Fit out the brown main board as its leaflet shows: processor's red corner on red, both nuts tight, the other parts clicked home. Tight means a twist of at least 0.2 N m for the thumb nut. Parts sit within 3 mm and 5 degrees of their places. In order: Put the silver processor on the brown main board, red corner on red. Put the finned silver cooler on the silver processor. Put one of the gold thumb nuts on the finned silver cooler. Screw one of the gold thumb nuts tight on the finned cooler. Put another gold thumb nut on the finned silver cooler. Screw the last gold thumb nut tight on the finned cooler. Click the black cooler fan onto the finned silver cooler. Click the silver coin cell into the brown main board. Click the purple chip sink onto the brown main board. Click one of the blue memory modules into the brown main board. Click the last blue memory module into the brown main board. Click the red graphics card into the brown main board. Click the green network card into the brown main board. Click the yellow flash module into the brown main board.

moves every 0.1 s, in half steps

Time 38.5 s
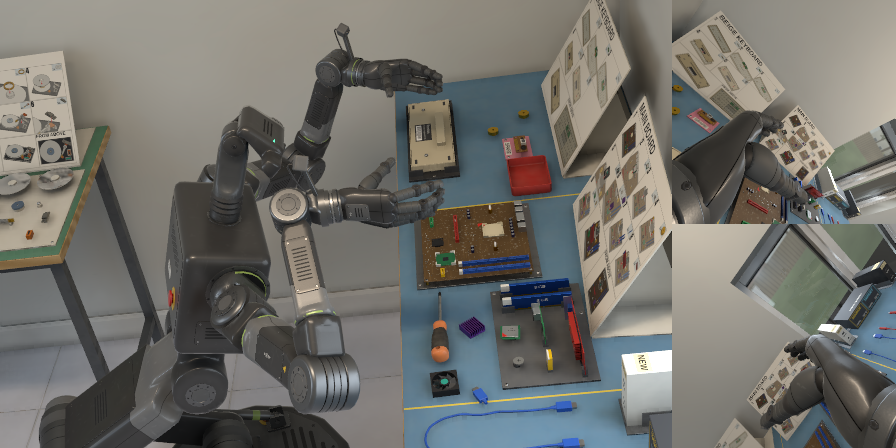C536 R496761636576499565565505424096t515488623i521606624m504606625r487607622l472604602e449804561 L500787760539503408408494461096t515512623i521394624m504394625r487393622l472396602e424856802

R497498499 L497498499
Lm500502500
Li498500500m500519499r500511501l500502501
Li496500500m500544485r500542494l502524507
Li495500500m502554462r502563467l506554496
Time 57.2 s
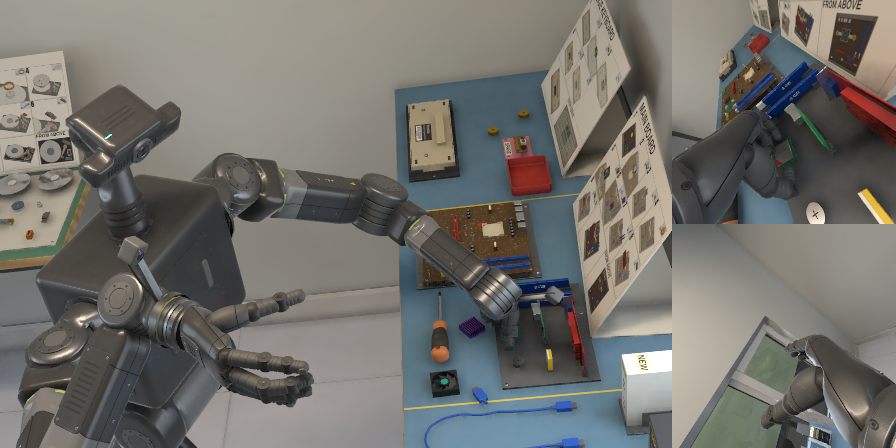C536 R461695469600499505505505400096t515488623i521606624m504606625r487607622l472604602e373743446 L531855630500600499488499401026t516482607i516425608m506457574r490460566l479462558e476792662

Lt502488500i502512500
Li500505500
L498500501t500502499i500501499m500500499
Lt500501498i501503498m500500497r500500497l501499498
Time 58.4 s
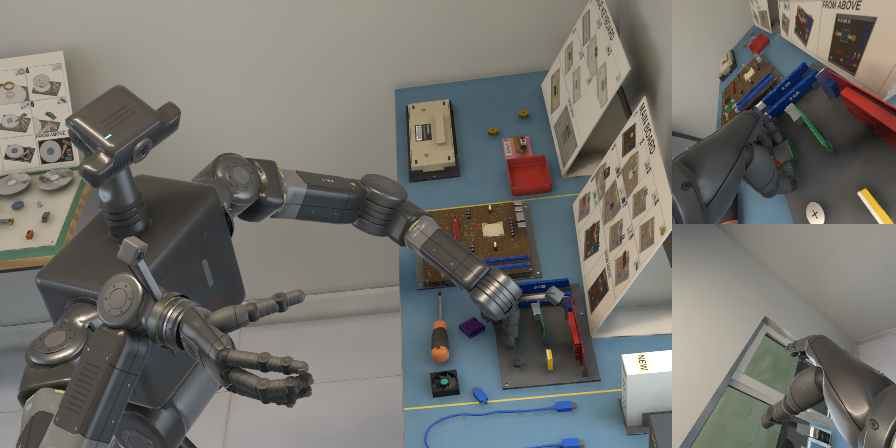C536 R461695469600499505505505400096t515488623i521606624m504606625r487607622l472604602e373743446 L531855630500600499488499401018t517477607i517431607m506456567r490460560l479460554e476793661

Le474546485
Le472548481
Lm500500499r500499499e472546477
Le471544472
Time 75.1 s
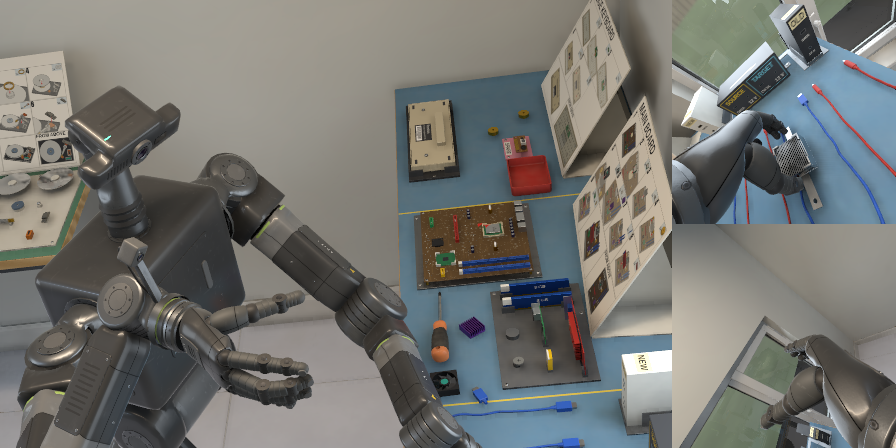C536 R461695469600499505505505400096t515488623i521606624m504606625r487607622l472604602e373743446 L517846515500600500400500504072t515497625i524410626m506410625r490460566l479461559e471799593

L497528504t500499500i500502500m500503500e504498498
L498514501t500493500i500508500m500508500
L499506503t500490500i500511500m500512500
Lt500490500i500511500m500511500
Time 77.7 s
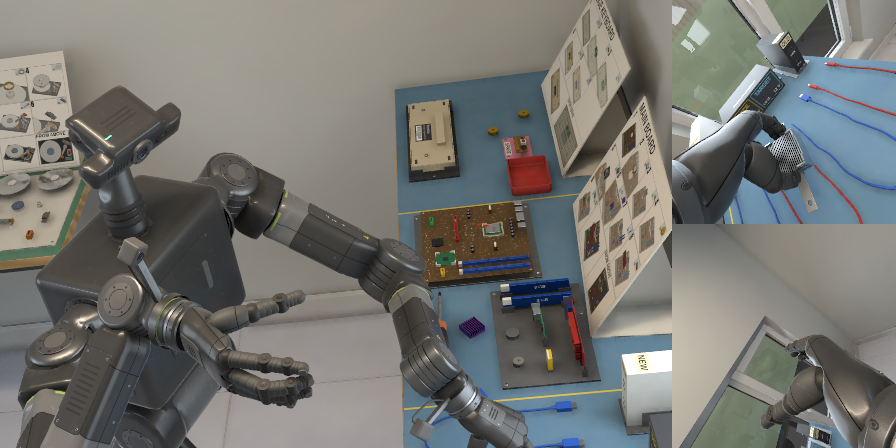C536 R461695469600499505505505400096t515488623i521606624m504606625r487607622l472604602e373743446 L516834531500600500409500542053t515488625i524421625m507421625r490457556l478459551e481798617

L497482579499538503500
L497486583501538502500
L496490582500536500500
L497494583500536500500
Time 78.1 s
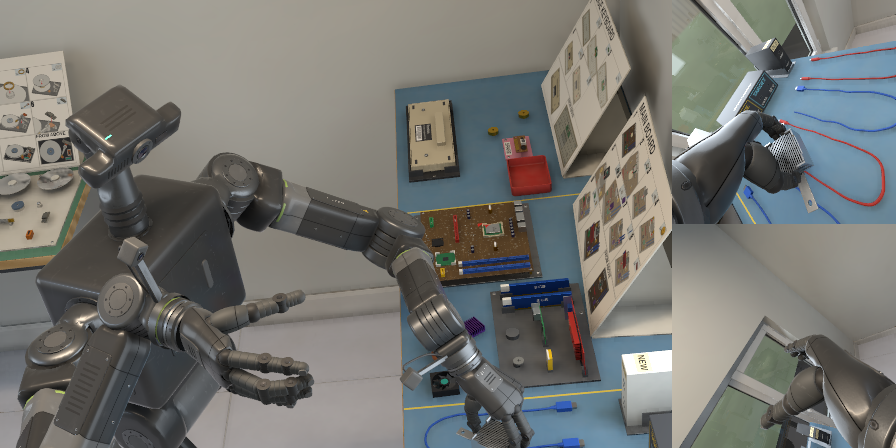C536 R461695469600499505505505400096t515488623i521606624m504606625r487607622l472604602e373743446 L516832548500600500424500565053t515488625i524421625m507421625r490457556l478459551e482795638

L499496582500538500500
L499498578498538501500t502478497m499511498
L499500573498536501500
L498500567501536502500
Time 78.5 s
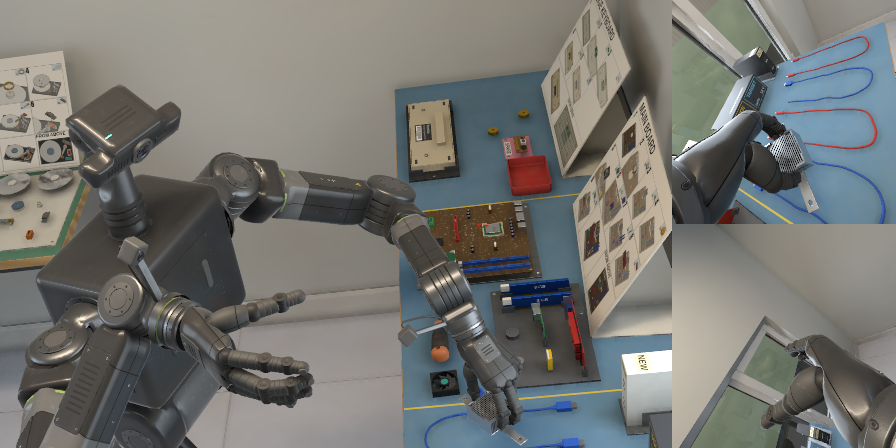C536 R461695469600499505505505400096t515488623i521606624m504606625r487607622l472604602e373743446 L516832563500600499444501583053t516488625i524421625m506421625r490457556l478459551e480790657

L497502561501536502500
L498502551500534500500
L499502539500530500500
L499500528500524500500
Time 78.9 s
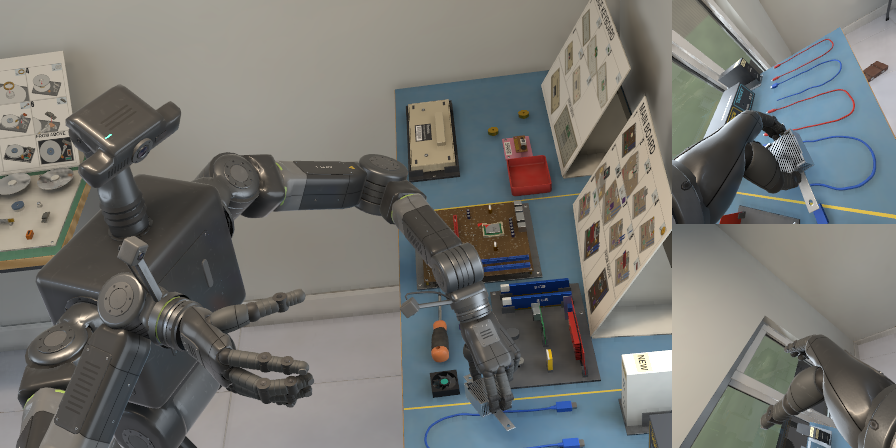C536 R461695469600499505505505400096t515488623i521606624m504606625r487607622l472604602e373743446 L515833573500600500465500594053t516488625i524421625m506421625r490457556l478459551e478785667

L498498517500518500500
L499498512500510500500
hold
L499500503
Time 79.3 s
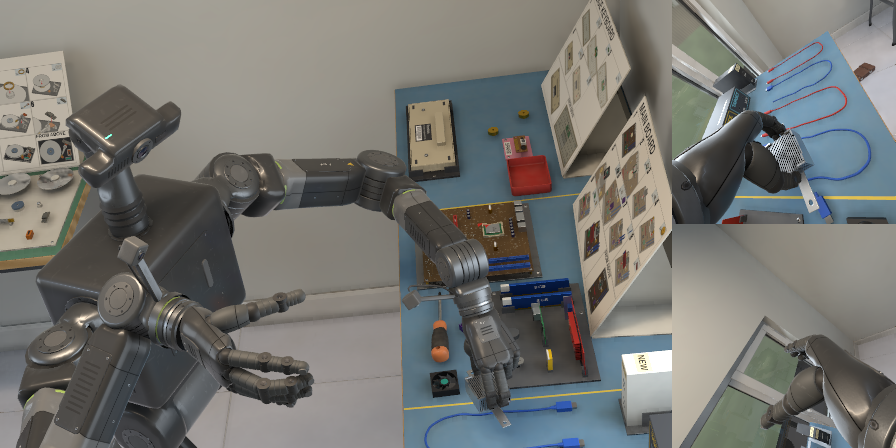C536 R461695469600499505505505400096t515488623i521606624m504606625r487607622l472604602e373743446 L515833575500600500471500596053t516488625i524421625m506421625r490457556l478459551e477783669

hold
hold
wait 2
L499496498500502500500
hold
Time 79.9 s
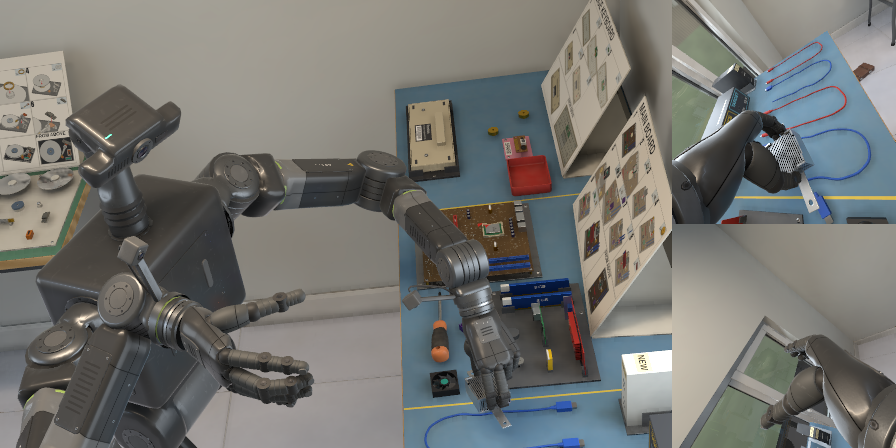C536 R461695469600499505505505400096t515488623i521606624m504606625r487607622l472604602e373743446 L515833575500600500471500596053t516488625i524421625m506421625r490457556l478459551e478783669

L499498498
hold
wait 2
B499502500
Lt500478497 B498507500
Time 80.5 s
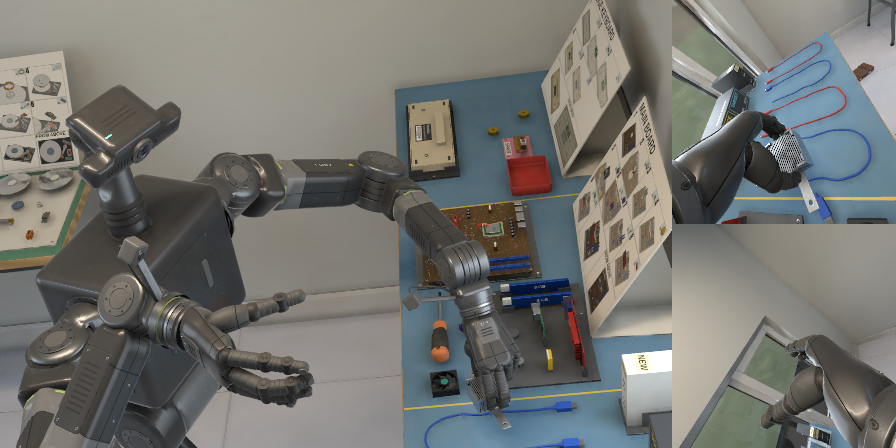C536 R461695469600499505505505400096t515488623i521606624m504606625r487607622l472604602e373743446 L515833574500600500471500596053t516488625i524421625m506421625r490457556l478459551e478783669

B495516500
B493525500
B490533500
B488540501
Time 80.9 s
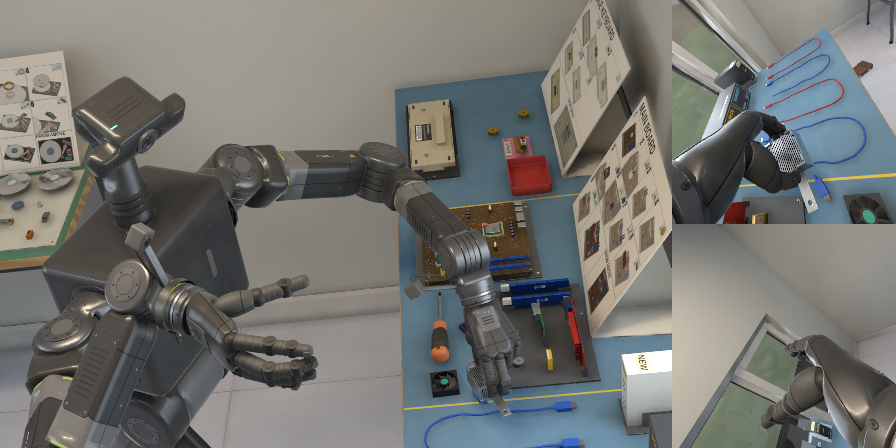C536 R463695478600499505505505400096t515488623i521606624m504606625r487607622l472604602e375743456 L517833584500600500471500596053t515488625i524421625m506421625r490457556l478459551e479783679

B485547501
B484553500
B482558500
B481562500
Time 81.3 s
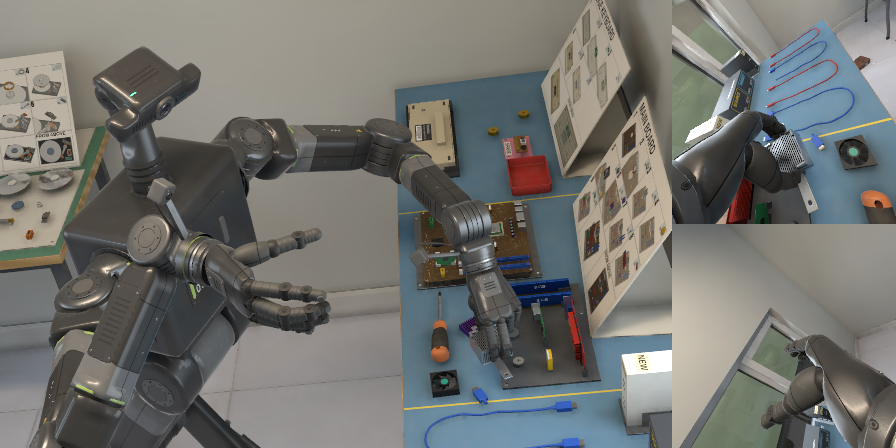C536 R466695497600499506506505400096t515488623i521606624m504606625r487607622l472604602e378743478 L520833603500600500471500596053t515488625i524421625m506421625r490457556l478459551e483783701

B479566501
B479569501
B479569501
B479568500
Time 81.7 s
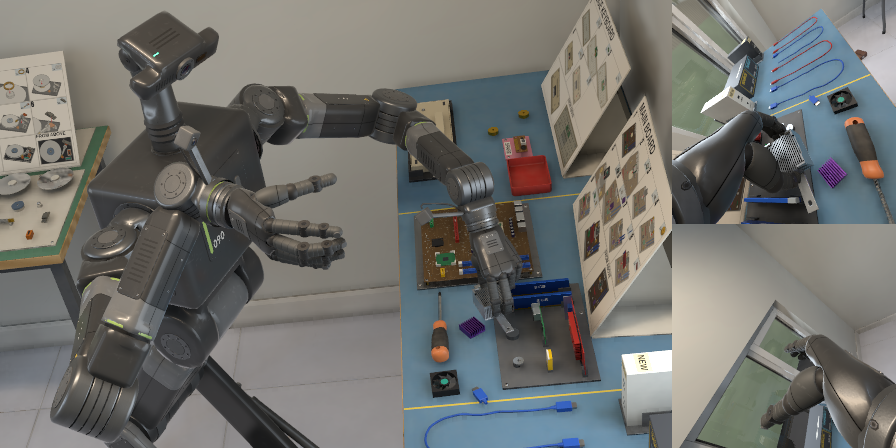C536 R471695527600499506506505400096t515488623i521606624m504606625r487607622l472604602e383743507 L524833632500600500471500596053t515488625i524421625m506421625r490457556l478459551e487783730

B479568500
B480565501
L497496499 B481562501
B483557501
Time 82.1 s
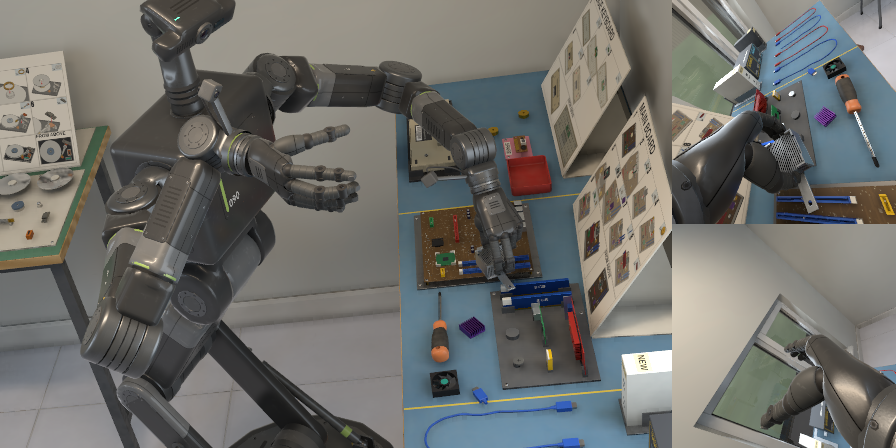C536 R476694559600500506506505400096t515488623i521606624m504606625r487607622l472604602e388743535 L529833665500600499471500596053t515488625i524421625m506421625r490457556l478459551e491783758

B484552500
B486545500
B488539500
B491531500
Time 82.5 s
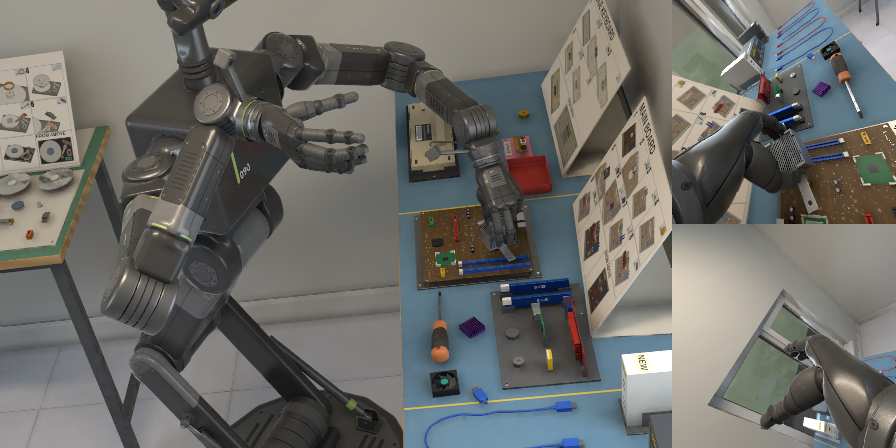C536 R479694580600499506506505400096t515488623i521606624m504606625r487607622l472604602e391743556 L532833685500600499471500596053t515488625i524421625m506421625r490457556l478459551e494784779

B493523500
B495514500
B498506500
hold
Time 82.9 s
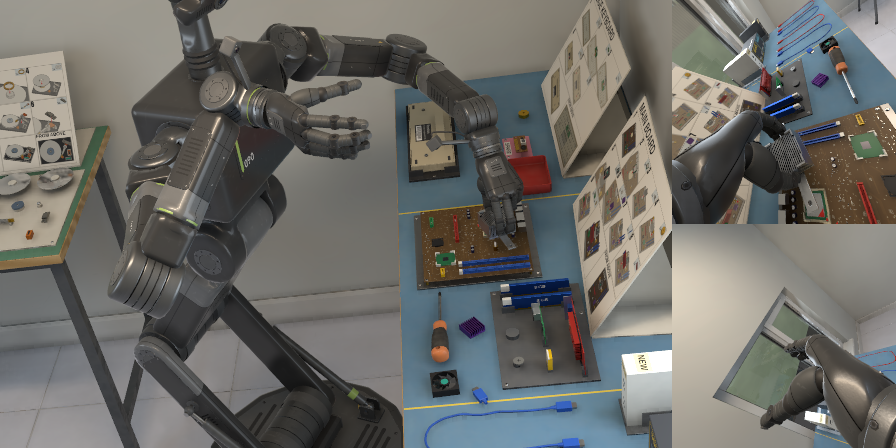C536 R480694587600500506506505400096t515488623i521606624m504606625r487607622l472604602e391743563 L533833692500600499471500596053t515488625i524421625m506421625r490457556l478459551e495784786

hold
hold
hold
hold
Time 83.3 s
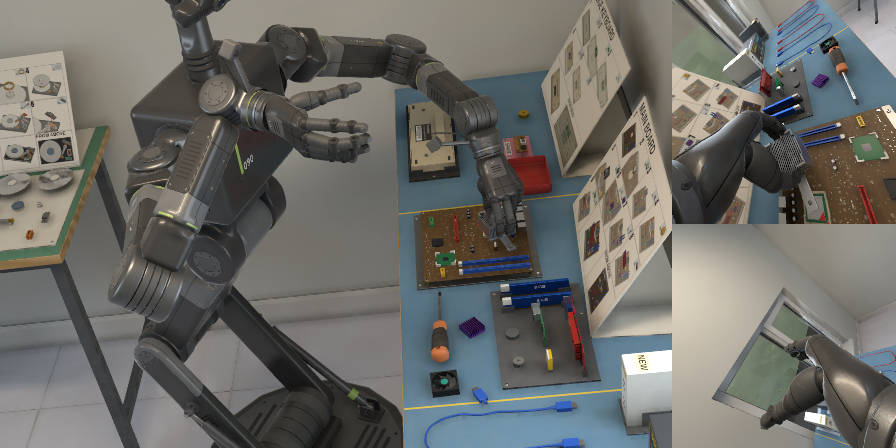C536 R480695585600499506506505400096t515488623i521606624m504606625r487607622l472604602e392743562 L533833691500600500471500596053t515488625i524421625m506421625r490457556l478459551e495783785

hold
hold
hold
hold
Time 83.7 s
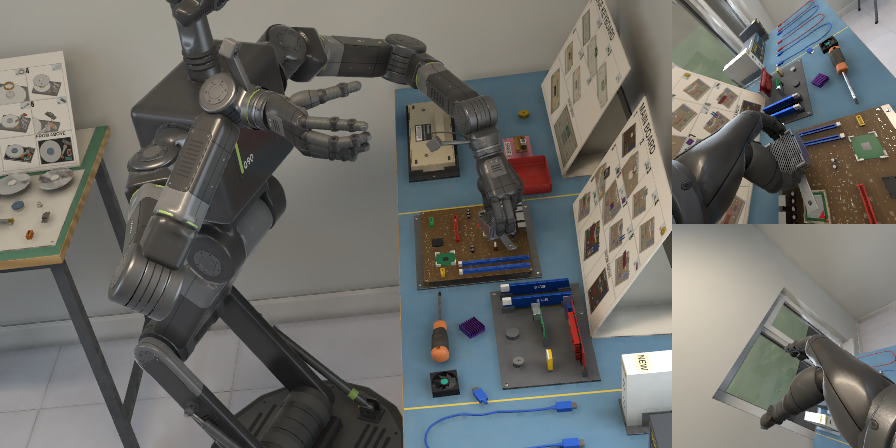C536 R480695586600499506506505400096t515488623i521606624m504606625r487607622l472604602e392743563 L533833692500600500471500596053t515488625i524421625m506421625r490457556l478459551e495783786

hold
hold
L498496505500504500500
L499496510500508500500
L498494522500512500500
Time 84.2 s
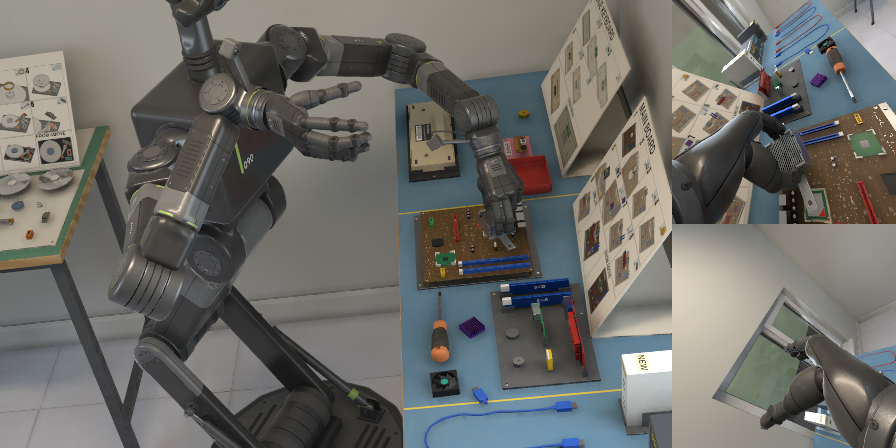C536 R480695586600499506506505400096t515488623i521606624m504606625r487607622l472604602e392743563 L533833692499600500473500596053t515488625i524421625m506421625r490457556l478459551e495783786

L497494533500518500500
L496496552500524500500
L493500563500528500500
L494506560499526498500t502478496i499510499
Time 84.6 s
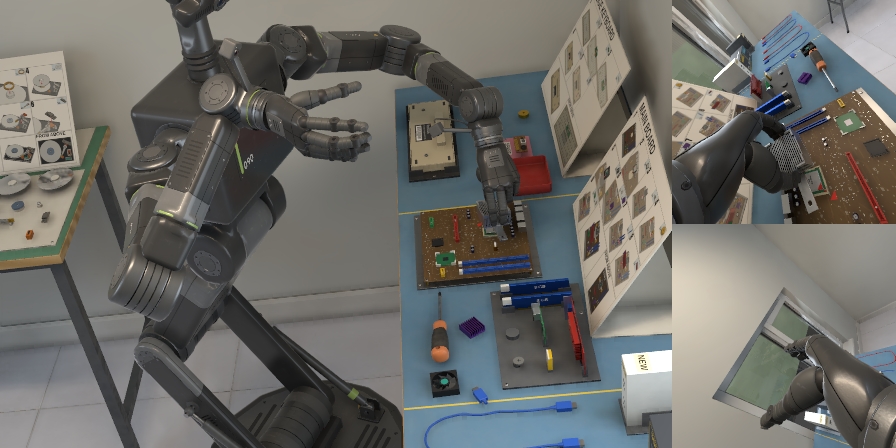C536 R480695586600499506506505400096t515488623i521606624m504606625r487607622l472604602e392743562 L533833702500600500489500599053t515488625i524421625m506421625r490457556l478459551e493780792

L494514548500522500500
L497522531500518500500
L499526519500512500500
L498522508500506500500
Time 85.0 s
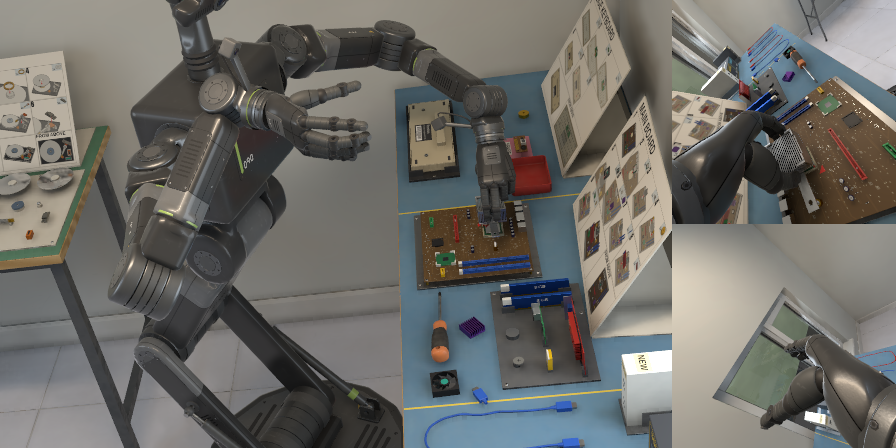C536 R480695586600499506506505400096t515488623i521606624m504606625r487607622l472604602e392743563 L532838709500600499502501600053t516488624i523420625m506421625r490457556l478459551e490779795

L499516503
L497510499
hold
hold
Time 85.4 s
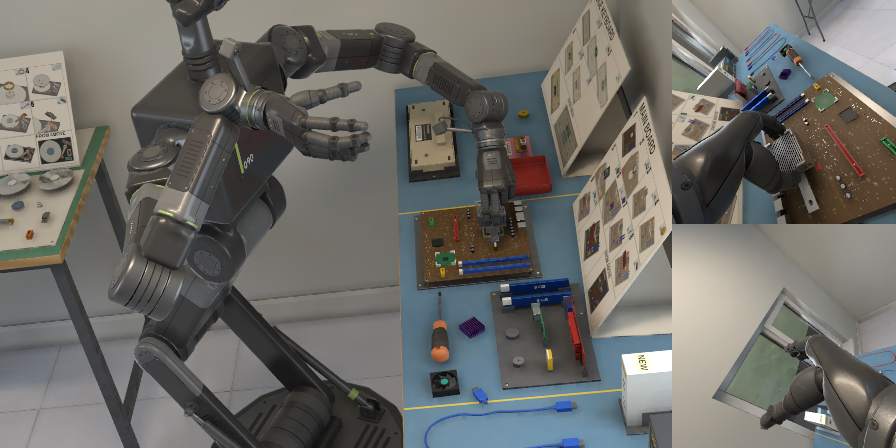C536 R480695586600499506506505400096t515488623i521606624m504606625r487607622l472604602e392743562 L532841710500600500503500600053t516488624i523420625m506421625r490457556l478459551e490780795

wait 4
L500498500502502499500t500479497i500511499m500512497
L502502499502504499500
L500504500
L498508501500502500500
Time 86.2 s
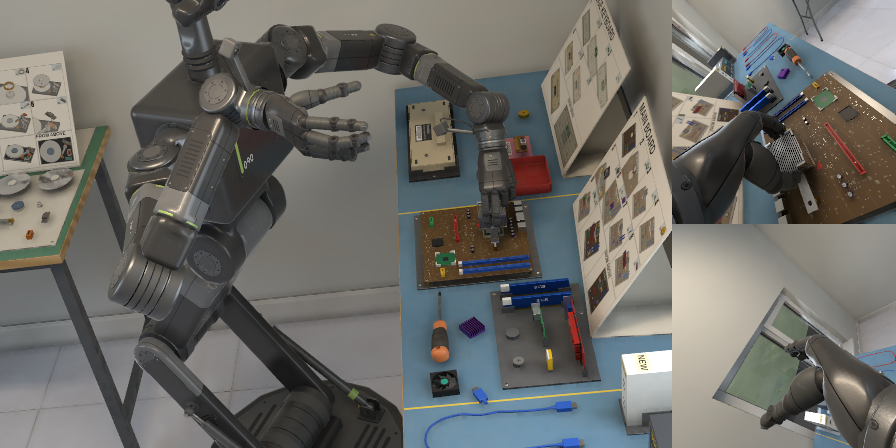C536 R480695586600499506506505400096t515488623i521606624m504606625r487607622l472604602e392743563 L532841709500600500505500600053t515488624i524421625m506421625r490457556l478459551e490781794

L499510503
L500510500
L500510500
L498508501
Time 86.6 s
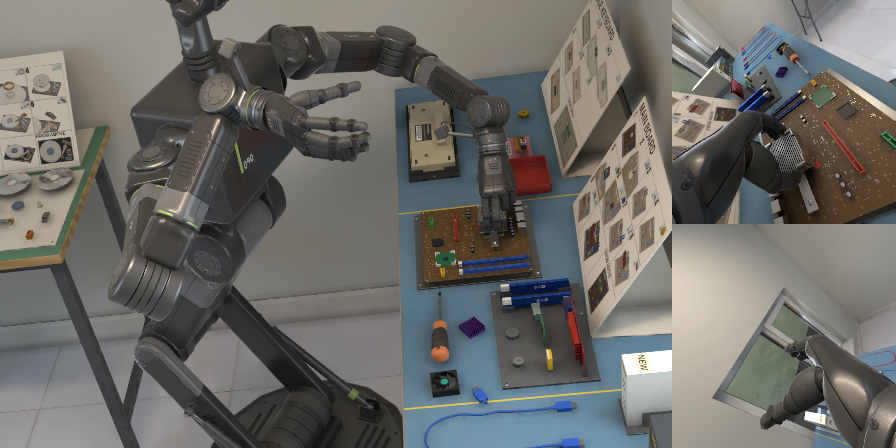C536 R480695586600499506506505400096t515488623i521606624m504606625r487607622l472604602e392743563 L532844710500600500505500600053t515488624i524421625m506421625r490457556l478459551e490782793

L498504501
hold
L500500500
hold
hold
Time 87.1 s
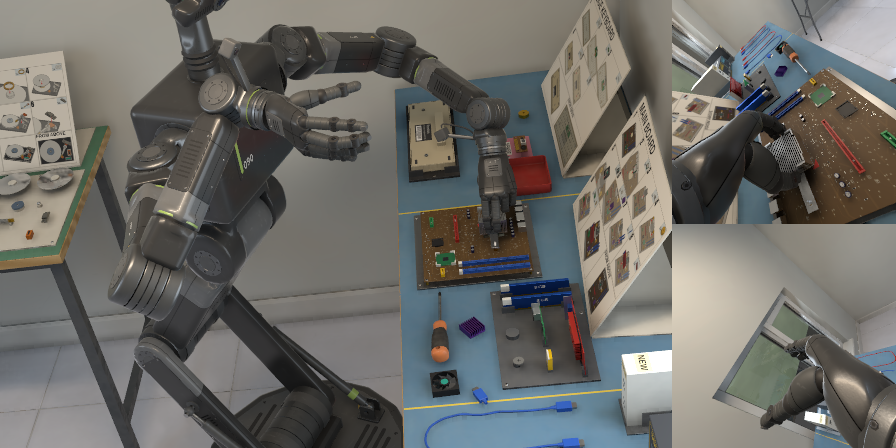C536 R480695586600499506506505400096t515488623i521606624m504606625r487607622l472604602e392743563 L532845710500600500505500600053t515488624i524421625m506421625r490457556l478459551e490782793

Lt501483498i499508499m499509498
Lt500494500i500503500m500504500
Lt500501500i500499500m500499500
Lt500501500i500499500
Lt500501500i500498500m500498500
Lt500502500i500498500m500498500
Lt500504500i500495500m500494500r500501501l500500501
Li500495500r500502504
Lt500501500r500501503l501502505
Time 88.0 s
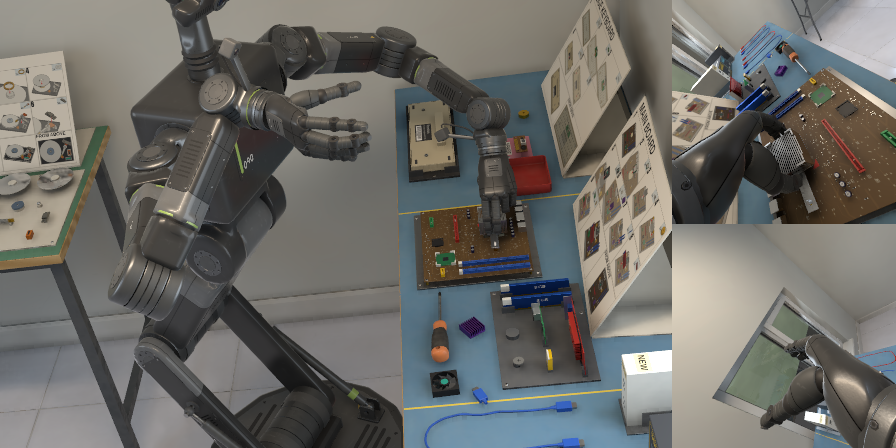C536 R480695586600499506506505400096t515488623i521606624m504606625r487607622l472604602e392743563 L532845710500600500505500600065t516494624i524414626m506414626r490458557l478459552e490782793

Lr500501506l500501503
L498498501l501502504
L498490501i499500500r500500504l501502503
L498480501r500500502l501501503
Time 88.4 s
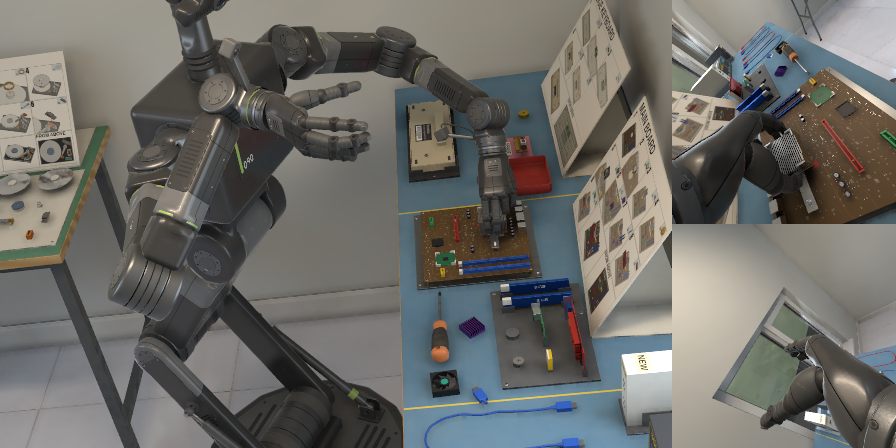C536 R480695586600499506506505400096t515488623i521606624m504606625r487607622l472604602e392743563 L532844710500600500505500600066t516493624i524413626m506413625r490459563l479461557e490782793

L500466500r500500502
L500460500
L500464500r500501501l500500501
L500476500r500501501
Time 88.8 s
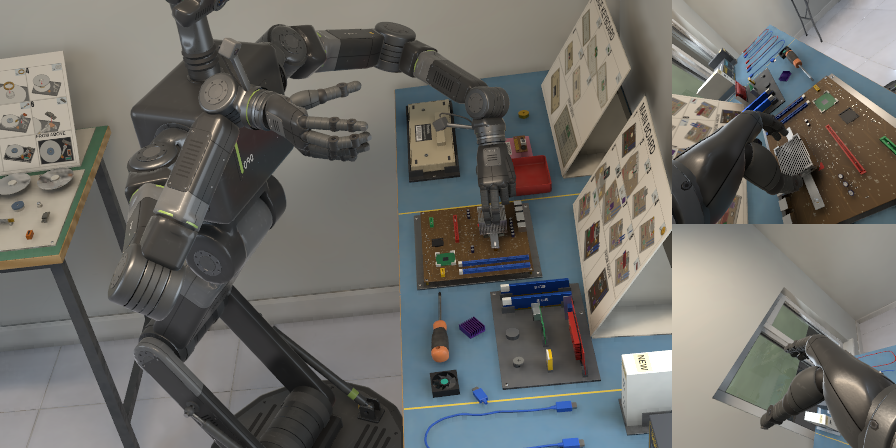C536 R480695586600499506506505400096t515488623i521606624m504606625r487607622l472604602e392743563 L532838710501600500505500600066t515493624i523413626m506413625r490459565l479461559e490780795

L500486500
hold
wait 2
Li500499500m500501500
Lt499504501i498495501m499510498
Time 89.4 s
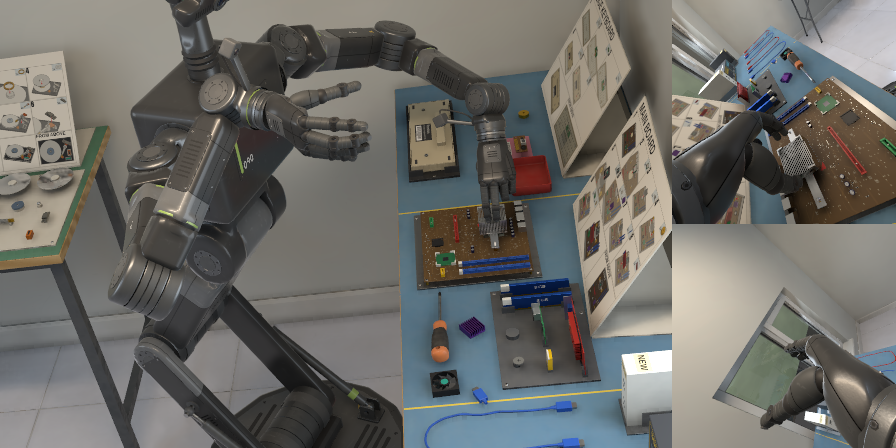C536 R480695586600499506506505400096t515488623i521606624m504606625r487607622l472604602e392743563 L532836710500600500505500600066t515493624i523413626m506413625r490460566l479461559e491779795

Lt499510500i495488500m498531483
Lt500515499i494485499m499538464
Lt500514498i494488498m501529455
hold
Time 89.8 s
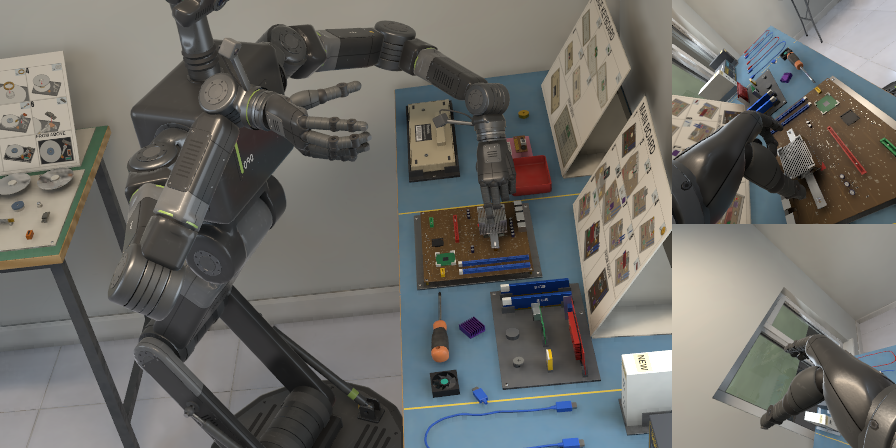C536 R480695586600499506506505400096t515488623i521606624m504606625r487607622l472604602e392743563 L532836710500600500505500600067t515506624i518398625m505450597r490460566l479461559e491779795

Li498498499m501503486
Lm500500496
hold
L499496503499498498500t501496501i500505501m500500499
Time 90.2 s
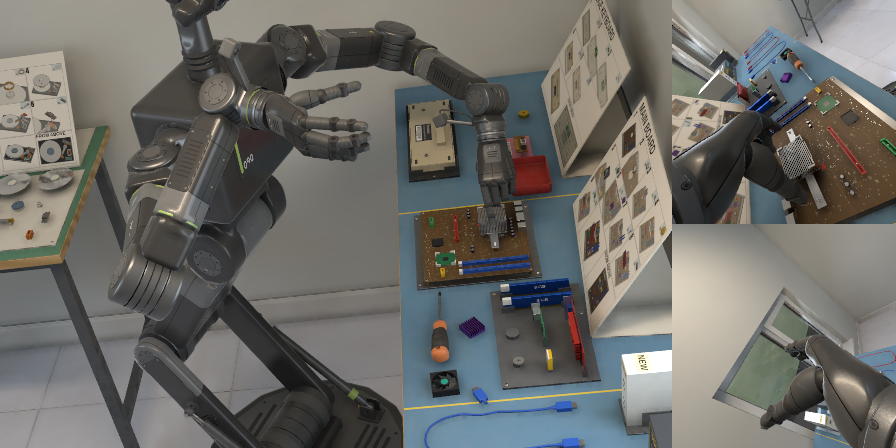C536 R480695586600499506506505400096t515488623i521606624m504606625r487607622l472604602e392743563 L532836710501600500505500600071t515512623i515397624m506456575r490460566l479461559e491779795

L498494505501494497500t500490501i500511501
L499492512502488495500t500488501i500511500
L499492519500484491500t500487500i500507499
L500492525500478487500t500488500i500508499
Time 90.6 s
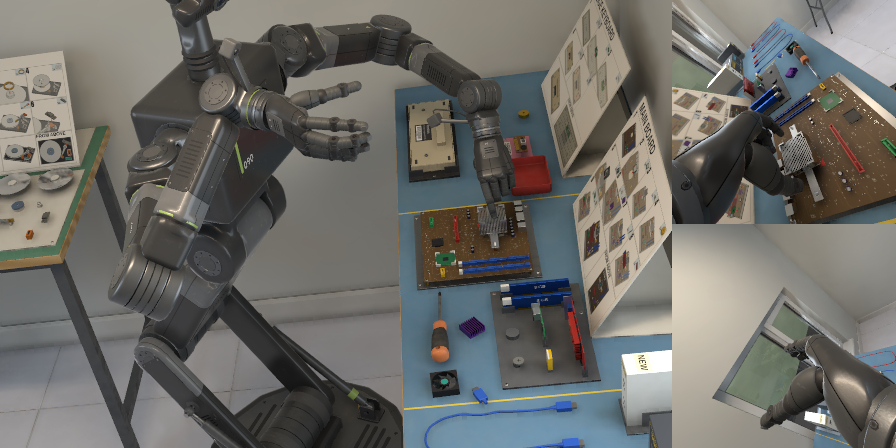C536 R480695586600499506506505400096t515488623i521606624m504606625r487607622l472604602e392743563 L533835712505600501496500600049t515497624i515410625m506457574r490460566l479461559e489777798

L499494532500474484500t500488500i500512500
L499492537500470479500t500488500i500512500
L499492541499470478500t500489500i500511500
L501492545498470479500t500492500i500505500
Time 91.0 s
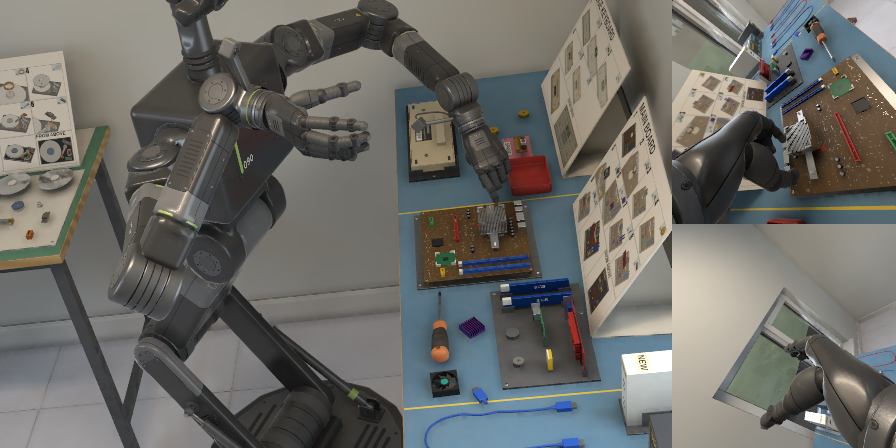C536 R480694586600499506506505400096t515488623i521606624m504606625r487607622l472604602e392743563 L533833721519598503475502597027t515482624i515425625m506457574r490460566l479461559e482770807

L502492551495470478500t500498500i500504500
L504492557493470479500t500498500
L503492564492468481500t500498499i500505499
L505494568493468483500t500499500i500501500
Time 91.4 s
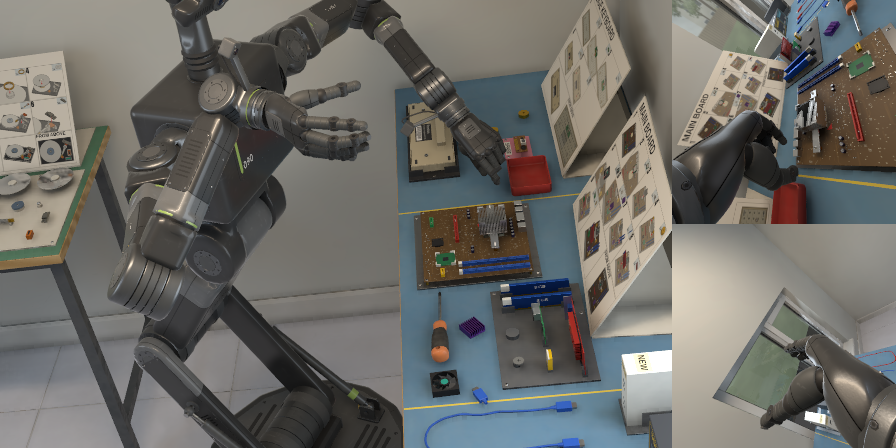C536 R480694586600499506506505400096t515488623i521606624m504606625r487607622l472604602e392743562 L535832733532595504455511588022t515479624i515429625m506457574r490460566l479461559e475759814

L507494571491468484500
L506494574489468488500
L507492580487468493500
L509492588486466496500e473448510
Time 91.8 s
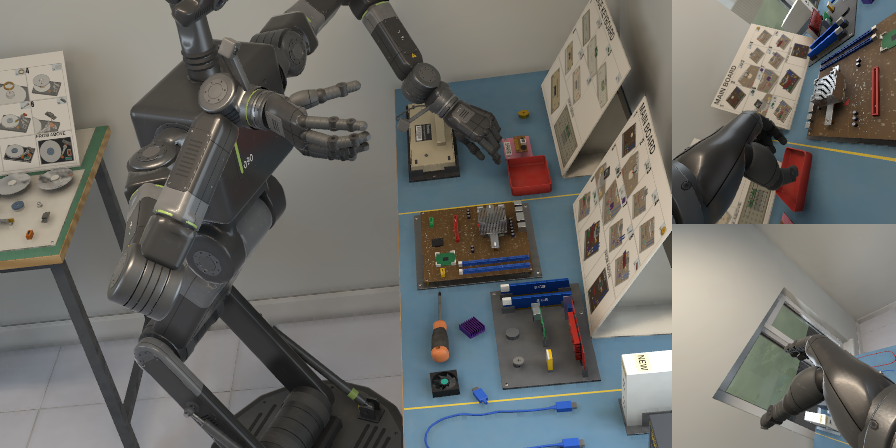C536 R480694586600499506506505400096t515488623i521606624m504606625r487607622l472604602e392743562 L536831749538592505438521575023t515480624i515427625m506457574r490460566l479461559e471745817

L511494592485464497500
L511496592485464497500
L510498590486466499500
L513498591487466500500
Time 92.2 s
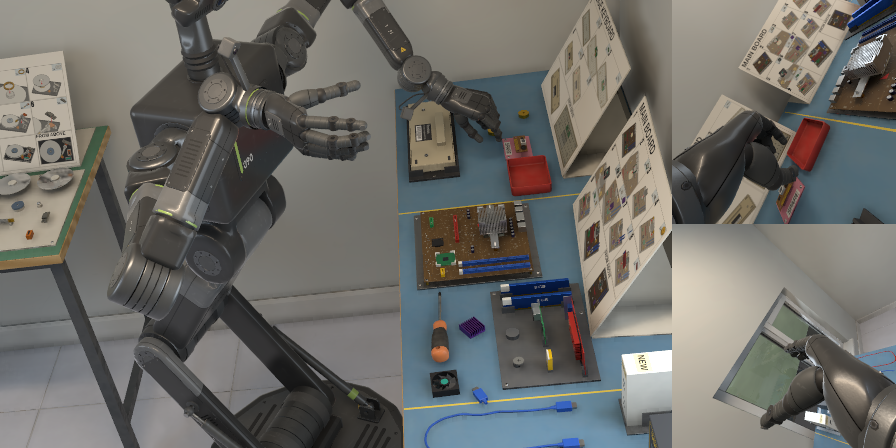C536 R480694586600499506506505400096t515488623i521606624m504606625r487607622l472604602e392743562 L538830766538592505423529557023t515480624i515427625m506457574r490460566l479461559e464738820

L511500587486466503500
L509502584487464505500
L511502578487466509500
L512502573488468511500
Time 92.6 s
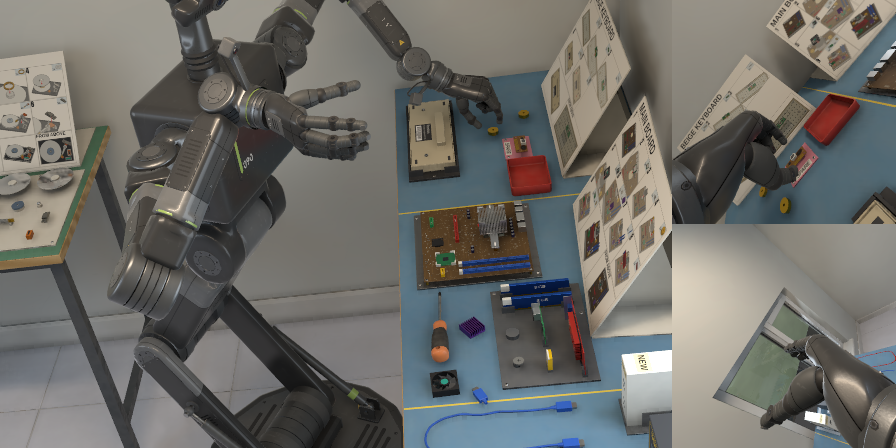C536 R480694586600499506506505400096t515488623i521606624m504606625r487607622l472604602e392743562 L540831786532595504410530531023t515480624i515427625m506457574r490460566l479461559e461734820

L511504567488468516500
L508506561490468519500
L510508556491470521500
L510508552493470520500
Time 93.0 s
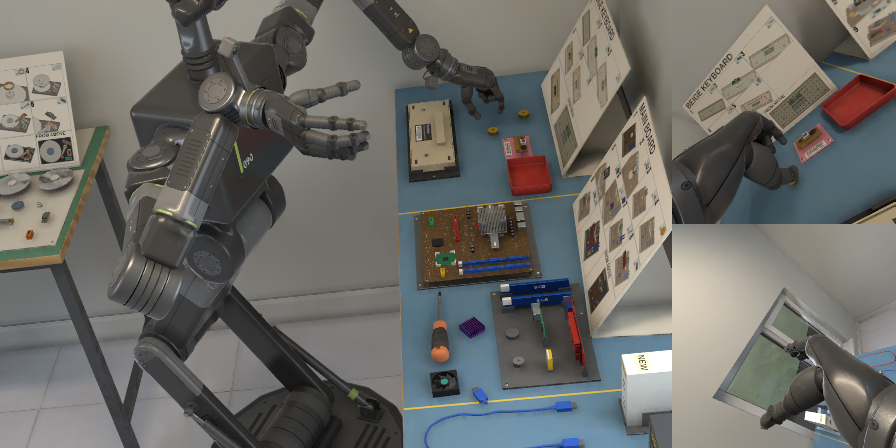C536 R480694586600499506506505400096t515488623i521606624m504606625r487607622l472604602e392743563 L542833799519598502402518508023t515480624i515427625m506457574r490460566l479461559e461732820

L509510545493470520500
L507510539494470519500
L506512533496472518500
L506516528498474517500
